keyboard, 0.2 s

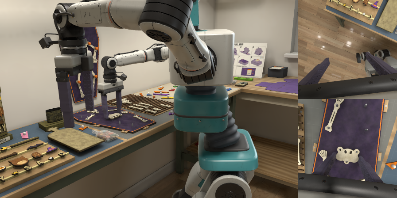R -198 449 1369, 0 100 0, -66 0 -75, 77. L -196 241 743, 0 100 0, 18 0 98, 128. Base. Camera 478, -1 27 96, 100 4 0

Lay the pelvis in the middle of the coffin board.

R> f5 x6
